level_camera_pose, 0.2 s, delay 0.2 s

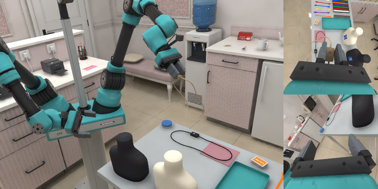R -274 555 868, 98 19 -4, -13 47 -88, 94. L 121 336 866, 46 64 -61, -80 0 -60, 24. Camera 688, -3 44 90, 100 8 0
R432639467598519496487547412094 L530584466546564439420500440024

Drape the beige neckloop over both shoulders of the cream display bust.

L528580462546564439421500439016
